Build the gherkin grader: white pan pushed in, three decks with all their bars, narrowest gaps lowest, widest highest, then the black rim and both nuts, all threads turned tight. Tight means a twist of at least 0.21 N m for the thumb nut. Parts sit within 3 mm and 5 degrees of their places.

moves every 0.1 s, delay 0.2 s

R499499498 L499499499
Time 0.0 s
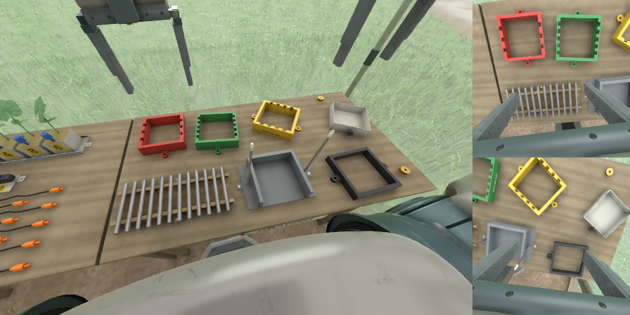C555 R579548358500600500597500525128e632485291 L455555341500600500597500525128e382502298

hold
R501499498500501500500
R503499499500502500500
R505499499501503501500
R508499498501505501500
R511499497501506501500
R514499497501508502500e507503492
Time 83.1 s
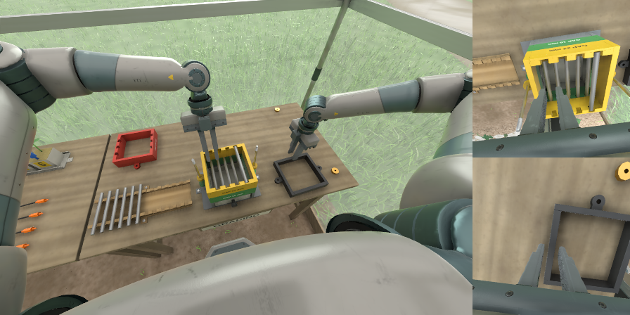C555 R567654359501600500530500405028e635548325 L473619331509594467597500525019e392538316

L428517483e446511464
L431523479e448515462
L434528475e452516461
L437531472e456516460
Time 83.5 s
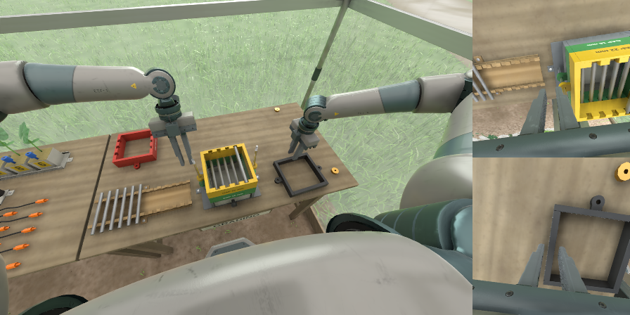C555 R567654359500600500530500405028e635548325 L453622327509594467597500525019e378540308

L439533470e459517459
L439534470e461518457
L440534470e462519455
L439535469e465518453
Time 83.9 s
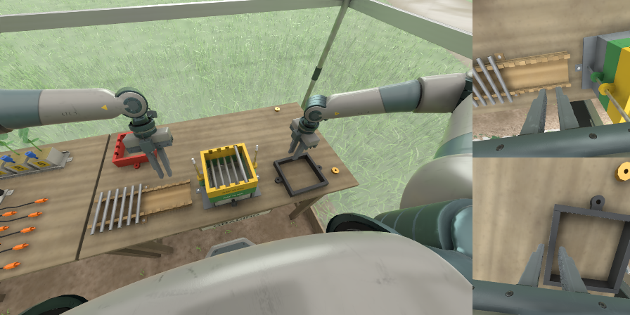C555 R567653359500600500530500405028e635548325 L430634318508594467597500525019e359546291

L440535469e468517452
L441535471e472516454
L445534472e477514458
L458533478
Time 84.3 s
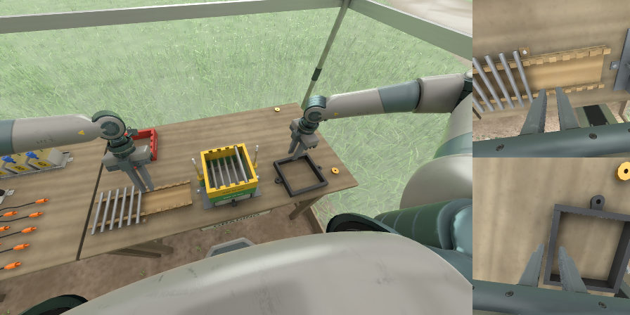C555 R567654359501600500530500405028e635549325 L411646309509594467597500525019e348552276

L477529488500500500500
L492526495
L499526499
L501521500
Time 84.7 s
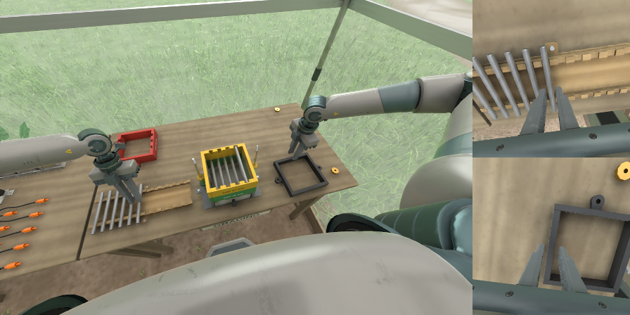C555 R567654359501600500530500405028e635548325 L401656304509594467597500525019e345556268

L501514499
L500506499
hold
hold
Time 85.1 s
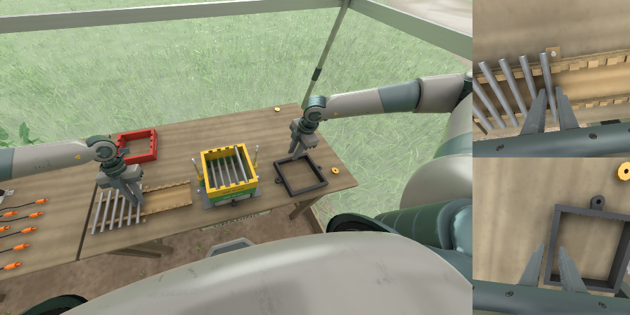C555 R567654359501600500530500405028e635548325 L401661304509594467597500525019e345559269

hold
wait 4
L499500499500500500481
hold
hold
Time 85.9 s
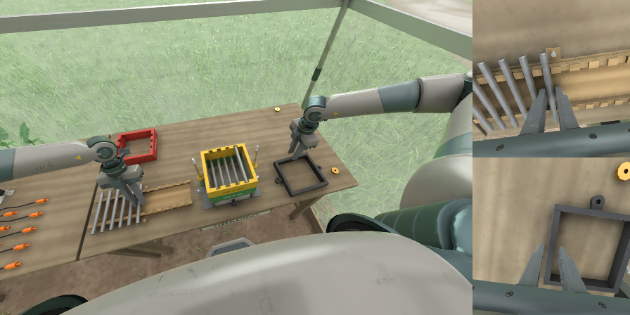C555 R567654359501600500530500405028e635548325 L401661304509594467597500525019e345559269

L500500499
L500491499
L500476499
L508460501
L521450504e503476509
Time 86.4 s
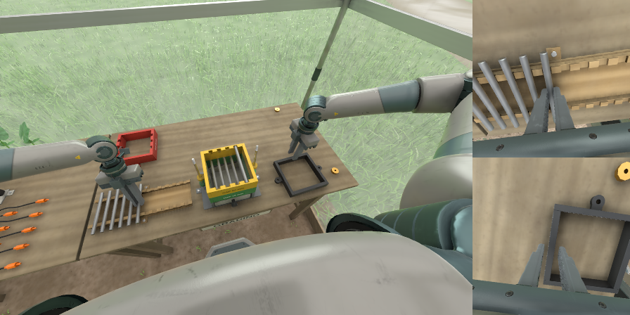C555 R567654359501600500530500405028e635548325 L401659304509594467597500525011e345558269

L535446508e510474523
L545445511e517472532
L551446512
L553446512
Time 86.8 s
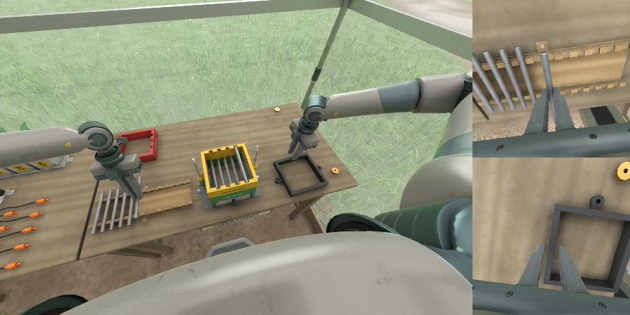C555 R567654359501600500530500405028e635548326 L410643307508594467597500525011e347551273

L554447511
L553447511
L553447512e533471538
L553447512e534470536
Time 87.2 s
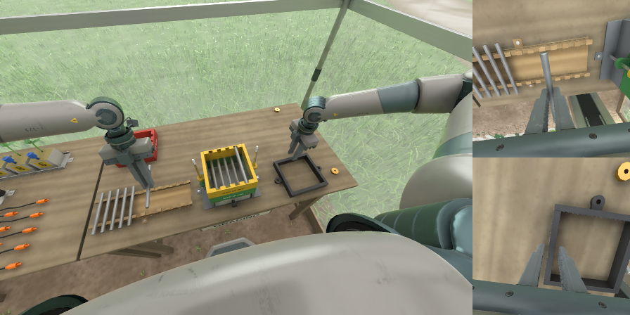C555 R567654359501600500530500405028e635549325 L425629310508594467597500525011e352545282

L553447512e537468535
L554446512e539467533
L555449512
L558453513
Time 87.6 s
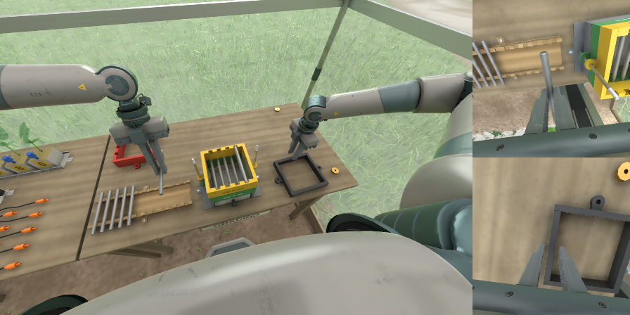C555 R567654359501600500530500405028e635548325 L442611315508594467597500525011e362534293

L561465514
L565481515e556487537
L566501515e559498538
L564521514e557509536
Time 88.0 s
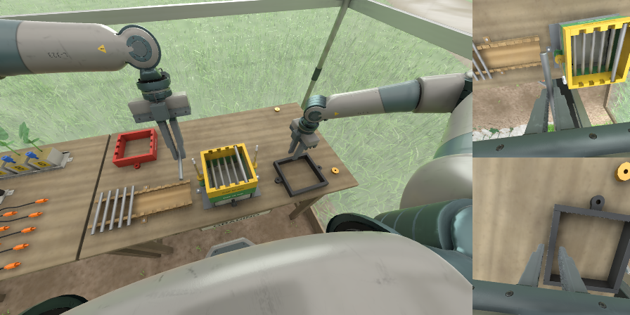C555 R567654359501600500530500405028e635548325 L463597320508594467597501525011e381524307

L560536513
L556546513
L552549512
L547549511
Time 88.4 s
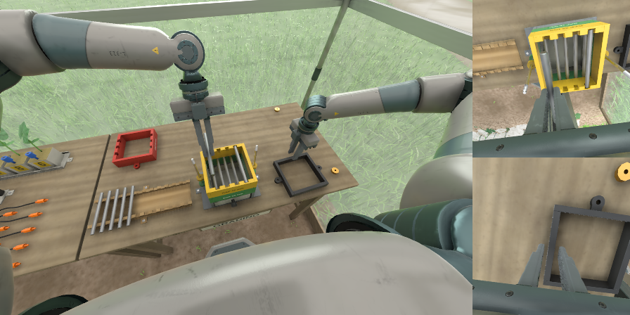C555 R567654359501600500530500405028e635548325 L481604324508594466597501525011e395526316

L536544508
L519536504
L506530501e510517505
L499527499e502514502
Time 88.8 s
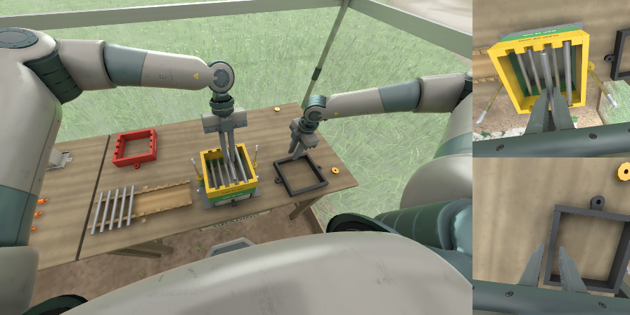C555 R567654359501600500530500405028e635548325 L495619328508594466597501525011e410536323

L498522498501500500500e503512502
L499514498
hold
hold
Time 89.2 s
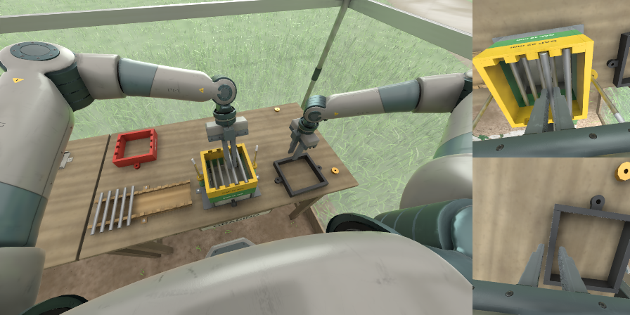C555 R567654359501600500530500405028e635548325 L496628328508594467597500525011e412542325

L499500499
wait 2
L499500499501500500510
L499500499501500500508
hold
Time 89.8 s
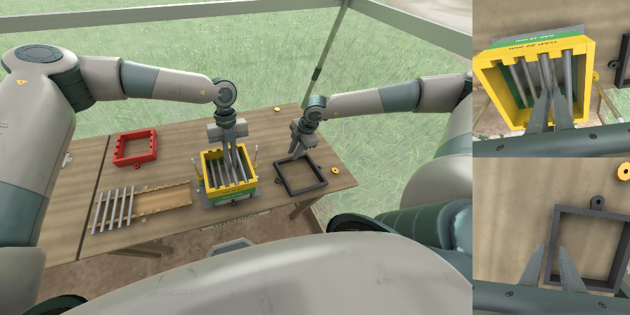C555 R567654359501600500530500405028e635548325 L496628328508594467597500525012e412542325

hold
L499490498
L499474499
L488466499
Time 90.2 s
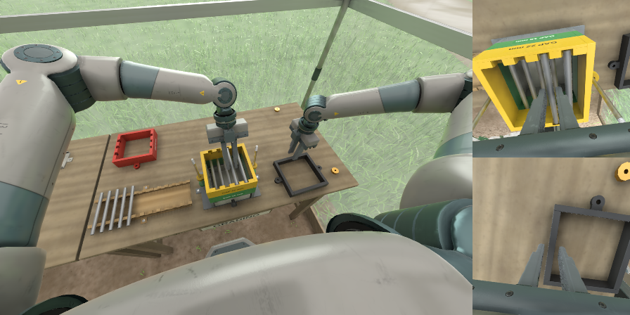C555 R567654359501600500530500405028e635548325 L496629328508594467597500525019e412542325

L468471500
L447483500
L433493501e446495478
L427500500e442500474
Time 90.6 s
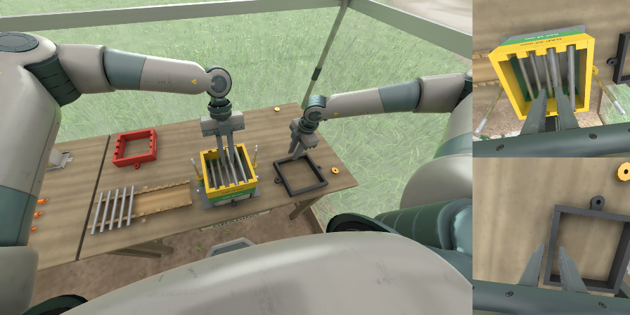C555 R567654359500600500530500405028e634548325 L490620329508594468597500525019e408537323

L426504499499500500500e444502472
L427507496e445504469
L427511492
L428515487
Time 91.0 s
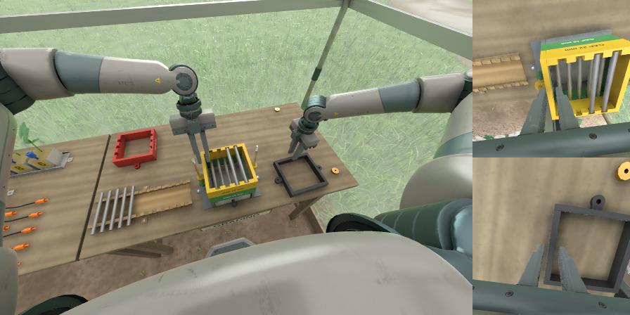C555 R567654359501600500530500405028e635548325 L468620329509594467597499525019e390537315

L430519482
L432524478e453513461
L435527474e457513460
L437529472
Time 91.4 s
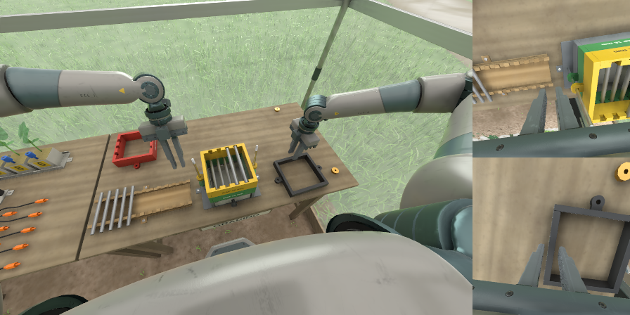C555 R567653359500600500530500405028e635548325 L443626325509594467597500525019e369540301

L438530470
L438530470
L439531470e466514454
L439531470
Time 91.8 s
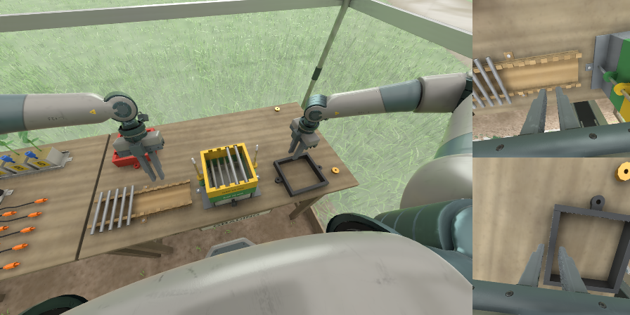C555 R567653359501600500530500405028e635548325 L423635316509594467597500525019e355545286

L439531470
L441532471
L444532473
L457530479
